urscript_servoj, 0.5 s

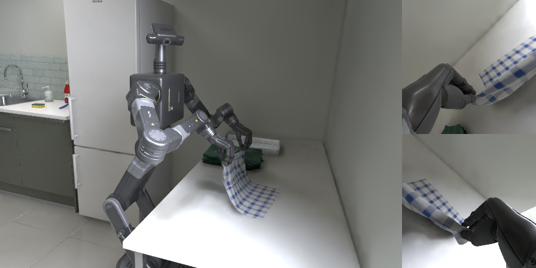R joints 54 50 -74 138 22 -86 75, 380 -138 1003, 15 2 -99, 98 10 15, 1, tips 16 34 126, 23 50 126, 3 50 127, -13 47 122, -28 49 110. L joints 24 37 -38 131 18 -85 41, 410 139 987, 15 -3 -99, -97 21 -15, 0, tips 14 -40 125, 20 -50 125, 4 -48 126, -13 -47 122, -28 -49 110. Torso joints 392. Base. Camera 629 -1311 1450, -29 92 -26, 95 31 4
servoj([0.9413, 0.8780, -1.2885, 2.4121, 0.3760, -1.5064, 1.3114]) # right
rq_move(252) # right
set_thumb([0.016, 0.034, 0.126]) # right
set_index([0.023, 0.050, 0.126]) # right
set_middle([0.003, 0.050, 0.127]) # right
set_ring([-0.013, 0.047, 0.122]) # right
set_little([-0.028, 0.049, 0.110]) # right
servoj([0.4151, 0.6395, -0.6570, 2.2913, 0.3173, -1.4810, 0.7149]) # left
rq_move(255) # left
set_thumb([0.014, -0.040, 0.125]) # left
set_index([0.020, -0.050, 0.125]) # left
set_middle([0.004, -0.048, 0.126]) # left
set_ring([-0.013, -0.047, 0.122]) # left
set_little([-0.028, -0.049, 0.110]) # left
set_torso([0.392])
set_base([0.000, 0.000, 0.0000])

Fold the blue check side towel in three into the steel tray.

servoj([0.9904, 0.8881, -1.2394, 2.4159, 0.4405, -1.5068, 1.2806]) # right
rq_move(254) # right
set_thumb([0.017, 0.058, 0.117]) # right
set_index([0.020, 0.039, 0.121]) # right
set_middle([0.005, 0.042, 0.123]) # right
set_ring([-0.013, 0.047, 0.121]) # right
servoj([0.4841, 0.6181, -0.6321, 2.3009, 0.3522, -1.5329, 0.7075]) # left
set_thumb([0.017, -0.061, 0.117]) # left
set_index([0.020, -0.040, 0.121]) # left
set_middle([0.005, -0.041, 0.123]) # left
set_ring([-0.013, -0.048, 0.121]) # left
set_base([0.000, 0.000, -0.0002])
